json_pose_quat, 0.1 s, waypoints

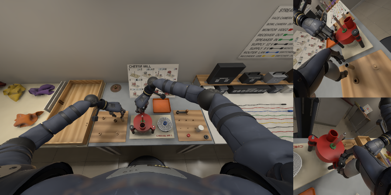R 471 26 987, 0 0 -100, -68 73 0, 22, tips 15 29 124, 23 65 125, 6 66 124, -10 41 59, -21 40 54. L 442 202 962, 0 0 -100, -18 98 0, 29, tips 15 -24 124, 24 -69 125, 7 -69 125, -10 -40 66, -21 -39 60. Base. Head 0 54. Camera 123 0 1626, 58 0 -81, 0 -100 0
{"right": {"position": [0.471, 0.026, 0.987], "rotation": [0.001, -0.368, 0.930, 0.000], "gripper": 0.022, "thumb": [0.015, 0.029, 0.124], "index": [0.023, 0.065, 0.125], "middle": [0.006, 0.066, 0.124], "ring": [-0.010, 0.041, 0.059], "little": [-0.021, 0.040, 0.054]}, "left": {"position": [0.442, 0.202, 0.962], "rotation": [0.002, -0.092, 0.996, 0.000], "gripper": 0.029, "thumb": [0.015, -0.024, 0.124], "index": [0.024, -0.069, 0.125], "middle": [0.007, -0.069, 0.125], "ring": [-0.010, -0.040, 0.066], "little": [-0.021, -0.039, 0.060]}, "base": [0.000, 0.000, 0.000], "head": [0.000, 0.948]}

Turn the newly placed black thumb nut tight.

{"right": {"position": [0.472, 0.026, 0.987], "rotation": [0.002, -0.084, 0.996, 0.002], "gripper": 0.008, "thumb": [0.016, 0.044, 0.120], "index": [0.022, 0.059, 0.123], "middle": [0.006, 0.059, 0.122], "ring": [-0.010, 0.041, 0.058], "little": [-0.021, 0.041, 0.052]}, "left": {"gripper": 0.030, "ring": [-0.010, -0.040, 0.067], "little": [-0.021, -0.039, 0.059]}, "base": [0.000, 0.000, 0.001], "head": [-0.005, 0.947]}
